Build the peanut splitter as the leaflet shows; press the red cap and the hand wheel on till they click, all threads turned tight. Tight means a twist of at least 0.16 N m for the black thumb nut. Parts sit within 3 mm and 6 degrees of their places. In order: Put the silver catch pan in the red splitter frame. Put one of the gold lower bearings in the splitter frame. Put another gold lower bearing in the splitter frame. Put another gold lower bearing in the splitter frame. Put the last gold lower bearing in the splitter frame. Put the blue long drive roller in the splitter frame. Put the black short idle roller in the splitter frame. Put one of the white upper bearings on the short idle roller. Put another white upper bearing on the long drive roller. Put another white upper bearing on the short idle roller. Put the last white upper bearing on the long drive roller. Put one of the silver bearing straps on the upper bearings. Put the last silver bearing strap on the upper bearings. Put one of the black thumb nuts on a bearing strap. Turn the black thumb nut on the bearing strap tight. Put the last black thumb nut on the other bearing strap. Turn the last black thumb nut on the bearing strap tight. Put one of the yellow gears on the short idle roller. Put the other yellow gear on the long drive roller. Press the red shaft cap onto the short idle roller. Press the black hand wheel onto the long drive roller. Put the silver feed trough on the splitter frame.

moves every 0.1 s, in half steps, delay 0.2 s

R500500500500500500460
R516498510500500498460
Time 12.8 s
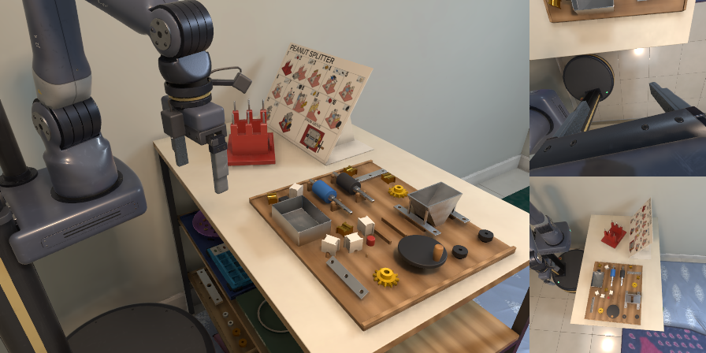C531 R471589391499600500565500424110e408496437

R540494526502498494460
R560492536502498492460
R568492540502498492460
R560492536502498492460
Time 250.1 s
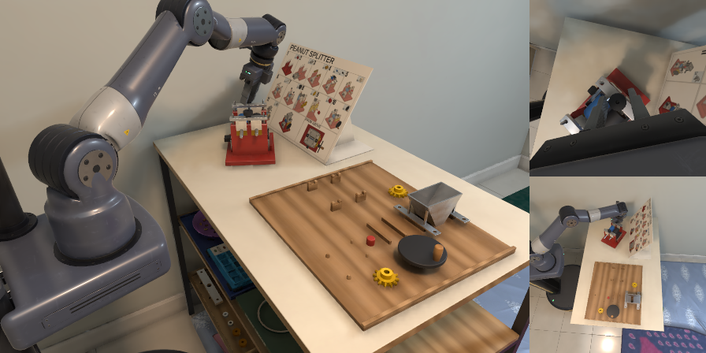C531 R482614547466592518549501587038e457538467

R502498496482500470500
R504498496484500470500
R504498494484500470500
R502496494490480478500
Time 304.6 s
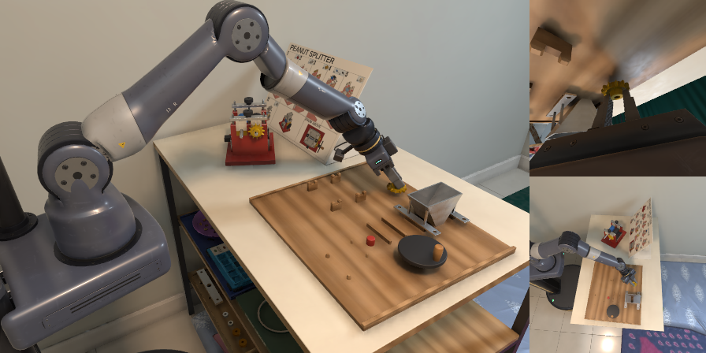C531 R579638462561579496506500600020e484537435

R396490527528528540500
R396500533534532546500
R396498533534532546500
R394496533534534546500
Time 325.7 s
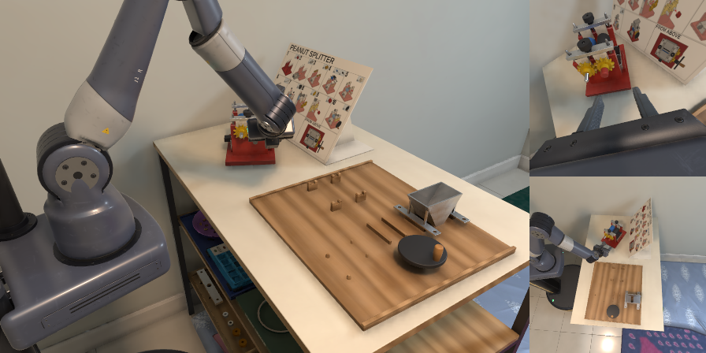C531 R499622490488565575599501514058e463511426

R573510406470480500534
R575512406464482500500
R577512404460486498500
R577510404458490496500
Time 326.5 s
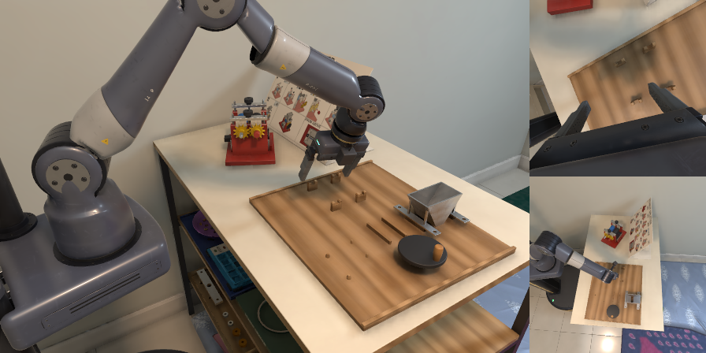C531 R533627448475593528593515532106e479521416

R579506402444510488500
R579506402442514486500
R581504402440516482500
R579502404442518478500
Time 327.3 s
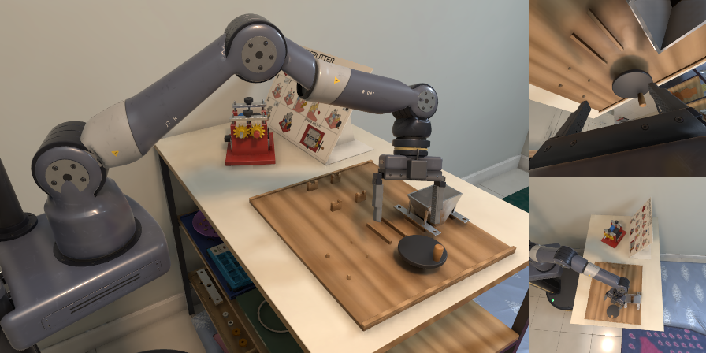C531 R568629405494587450600507500106e494542417

R508516476490502494500
R502504494
hold
hold
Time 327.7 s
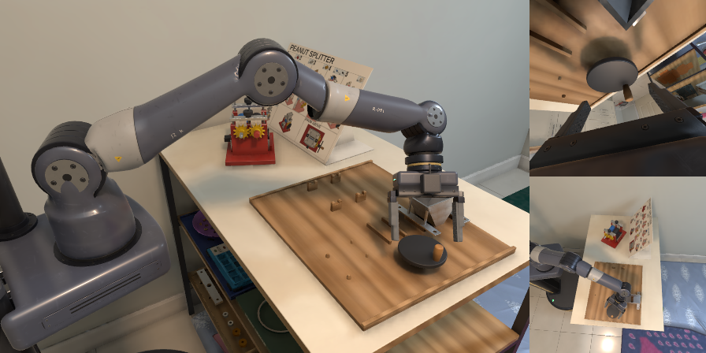C531 R573632396496579439600500494106e498552417

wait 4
R496498500
hold
hold
hold
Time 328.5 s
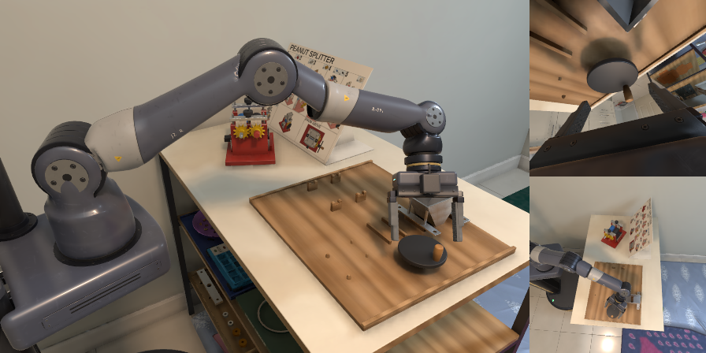C531 R573632396497579439600500494106e498552417

R498512502500498500500
R498526502
R498530502500498502500
R498528500
R498526500
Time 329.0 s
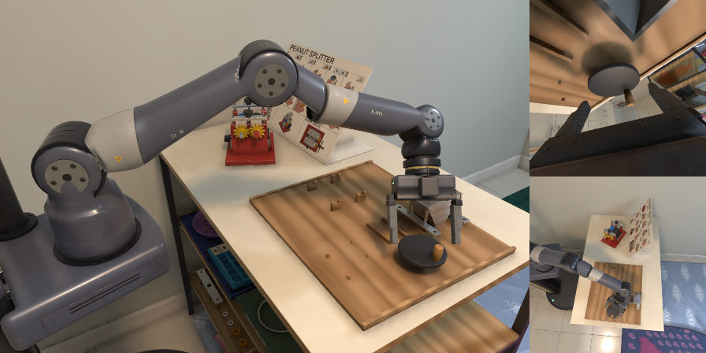C531 R573635397497579439600500495106e498553417

R498522500
R498512500
hold
hold
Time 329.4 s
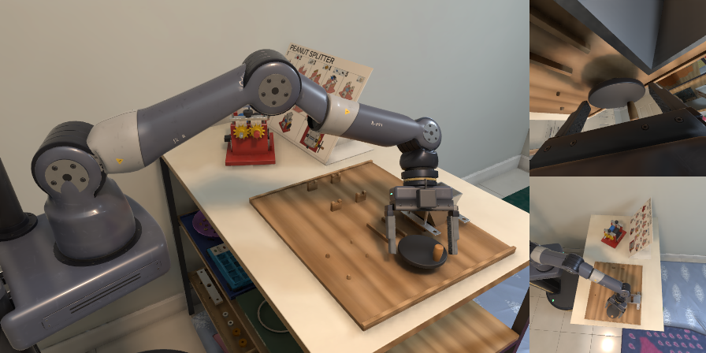C531 R573641397497579439600501495106e500557417

R498498498500500500460
R498498498500500500460
R498498500500500500460
R498498500500500500460
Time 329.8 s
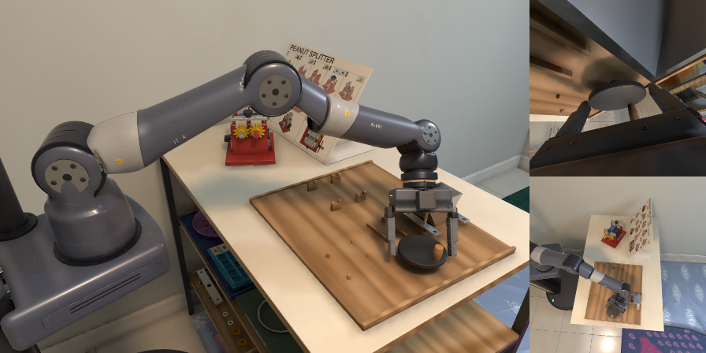C531 R573642397497579439600500495101e500557417

R498498500500500498490
R498498500500500498490
R498498500500498500490
hold
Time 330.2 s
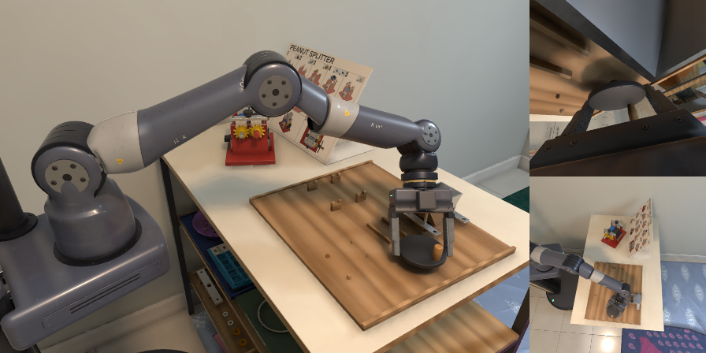C531 R573642397497579439600500495090e500557417

hold
hold
hold
R498468502
R494440508504500502500
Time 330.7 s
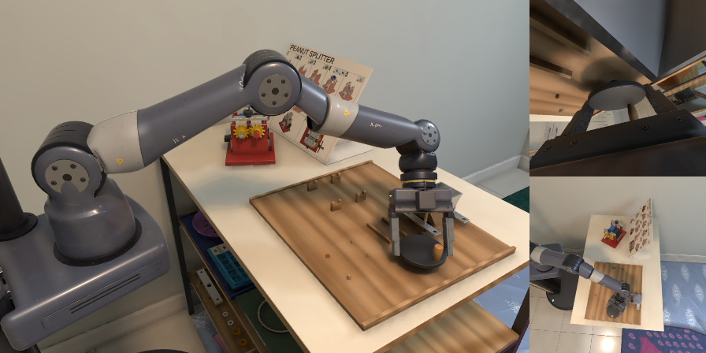C531 R573642397498579438600500496090e500557417

R476444538516496508500
R456466566530488516500
R436482578544482522500
R424492578552480526500
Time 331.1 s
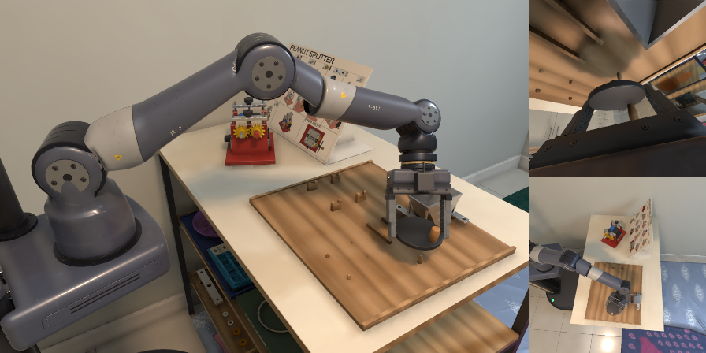C531 R569633403495583445600505499090e497550418

R413496581558482528500
R409498585560484526500
R407494587562488522500
R403492591562490520500
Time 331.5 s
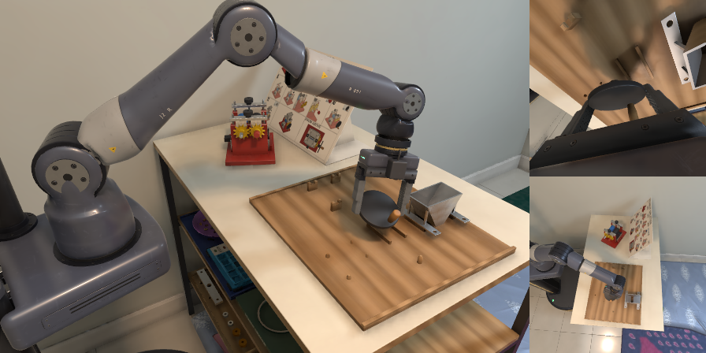C531 R552631420483596479596521518090e490535417

R403490591560494516500
R405490589558498514500
R407488587556502510500
R409488587550506506500
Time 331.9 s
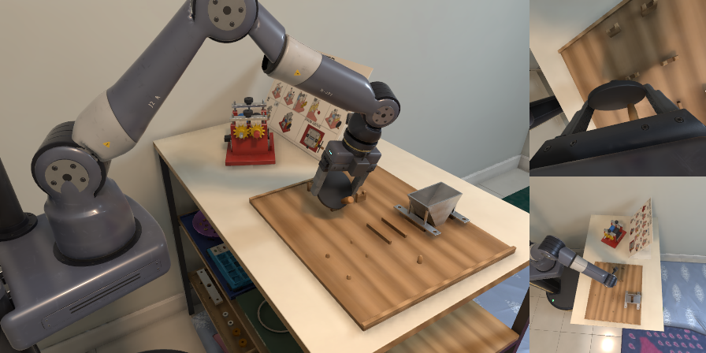C531 R532630440470593521591522534090e483525414

R409488587546512504500
R411488585542516502500
R411488585538520500500
R411490585534522498500
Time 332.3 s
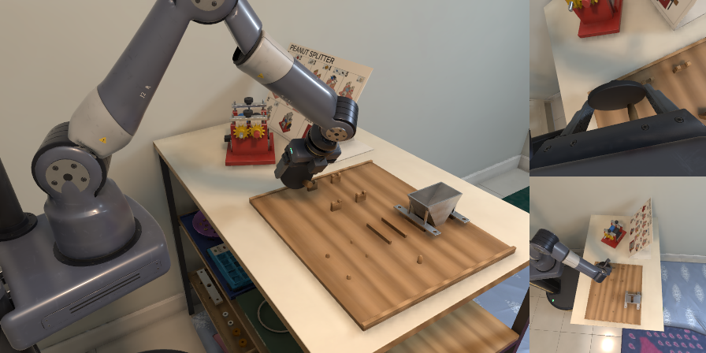C531 R512628460469578554593513535090e476518414

R413490583526524498500
R415490581520528496500
R420492578514528496500
R426496572508528496500
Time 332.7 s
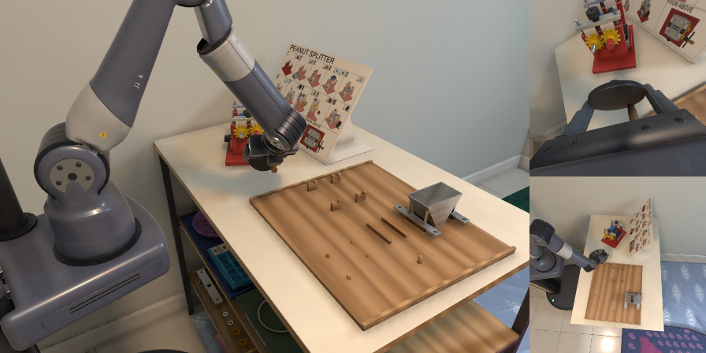C531 R493625479481564574598505520090e468513419

R446506560504520498500
R470516546502512498500
R490512526
R496504508
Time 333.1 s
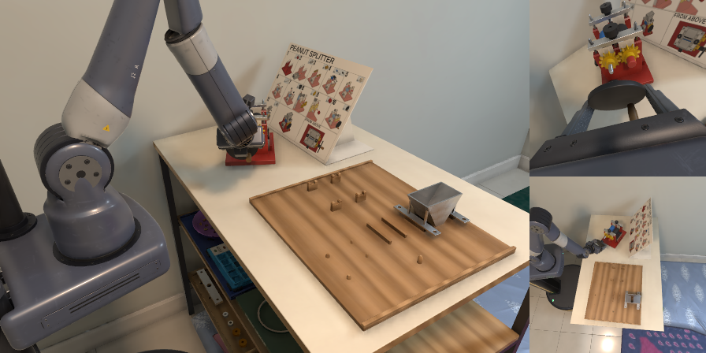C531 R479626493496561579600502504090e459509429

hold
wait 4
R502498498
hold
hold
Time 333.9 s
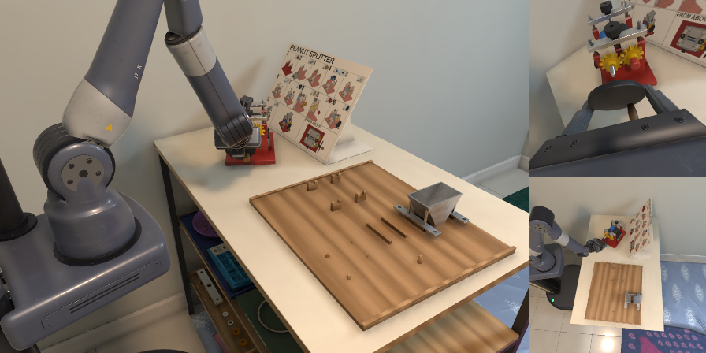C531 R478627495497561579600502502090e458511433

hold
R500500506
R500502512502502500500
R498502510
hold
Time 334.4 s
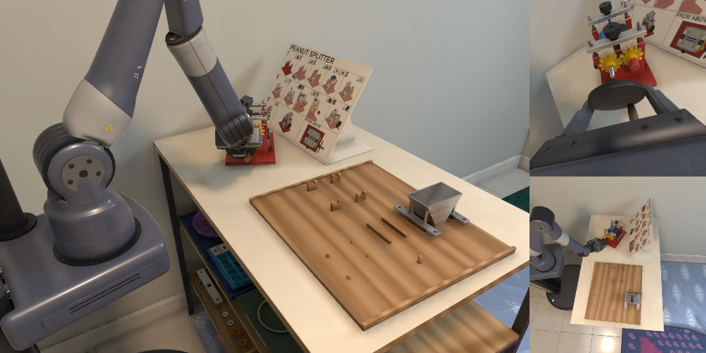C531 R478627496498561579600502502090e458511433

hold
hold
R500498498
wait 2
R500498506
R500496512
R498498516498500500500
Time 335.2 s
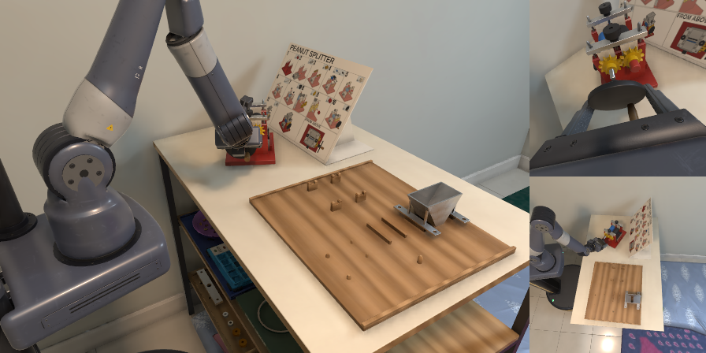C531 R478628497498560580600502501090e459511434

R498498516
R500498518
R500498518
hold
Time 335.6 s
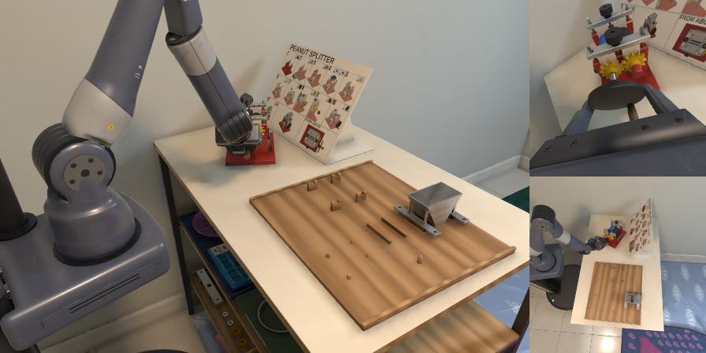C531 R478627501498561579600502501090e457511436

R500500502
hold
hold
hold
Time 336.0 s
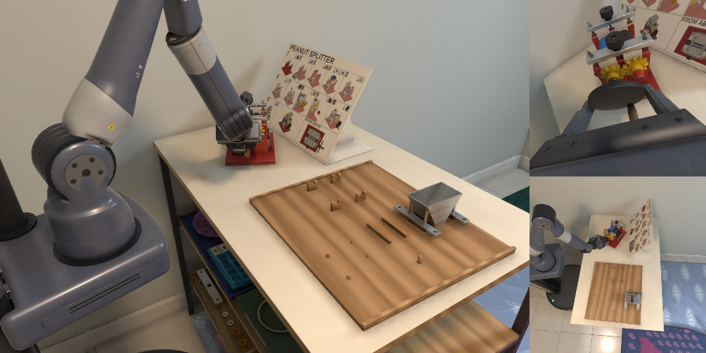C531 R478627503498561579600501501090e457512437

R500498502
R500498508
R500500510
R500500508
hold
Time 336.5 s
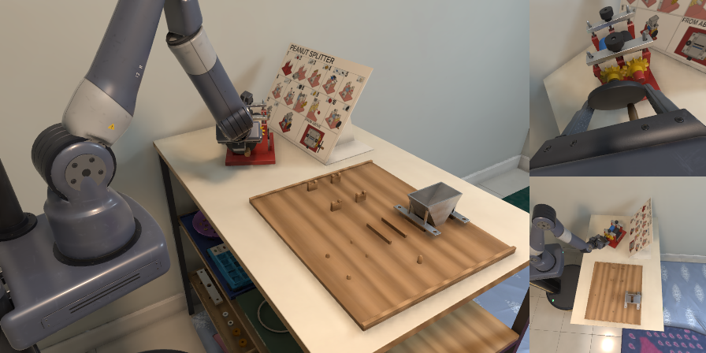C531 R478627505498561579600502501090e457512438

hold
R500500504502502500500
hold
hold
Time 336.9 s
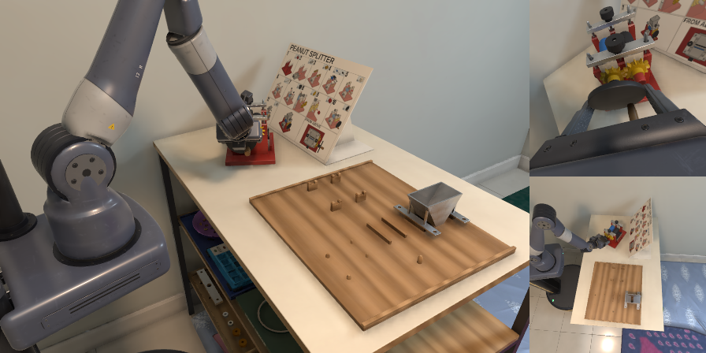C531 R478627505498561579600502502090e457512438

hold
R500500506
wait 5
R500500502
R500500496
R500500492
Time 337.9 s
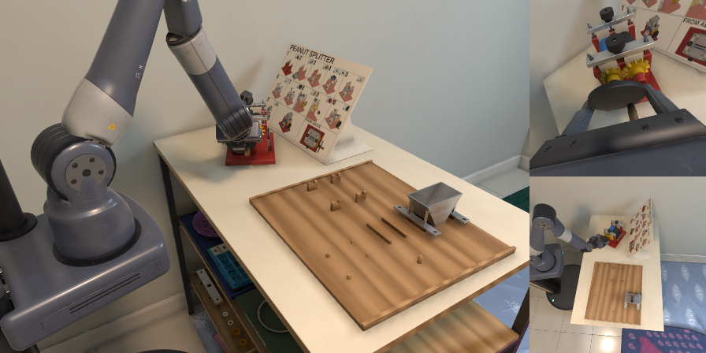C531 R478627505498561579600502501090e457512438

R500500488
hold
hold
hold
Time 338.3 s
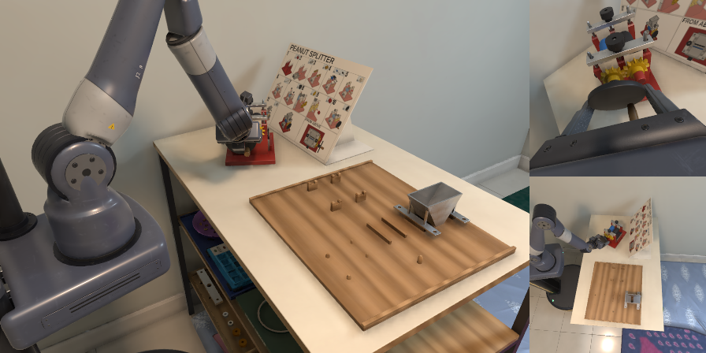C531 R478627504498561580600502501090e457512437

hold
R500500492
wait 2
R500500500
R500500504
R502500506
R502500504
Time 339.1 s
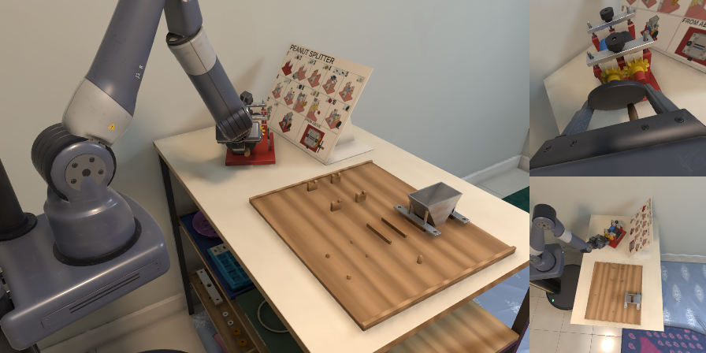C531 R478627504498561580600502501090e457512438

hold
R500500500500502500514
hold
hold
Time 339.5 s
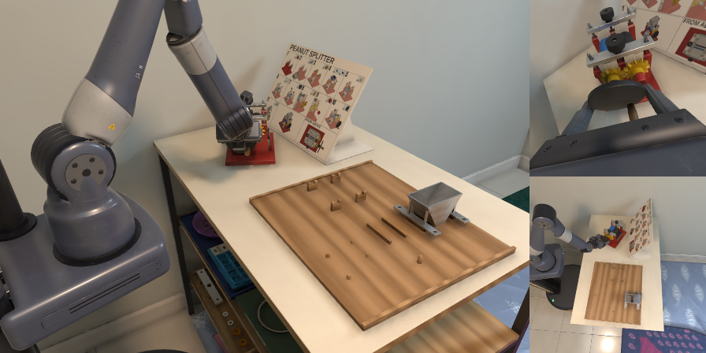C531 R478627505498561579600502501090e457512438

hold
R500496496
R500486482
R500474466
